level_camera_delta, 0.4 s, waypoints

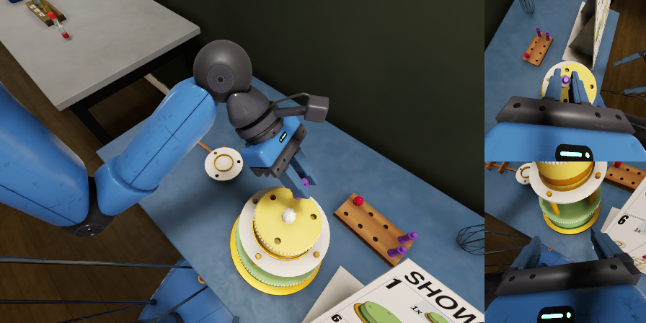R 30 479 -48, 10 71 70, 99 0 -14, 94. L 98 359 168, 57 73 -37, -55 0 -83, 19. Base. Camera 669, -2 86 52, 100 2 0

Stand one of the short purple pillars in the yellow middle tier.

R500500500 L523508476500500500481 B500500500
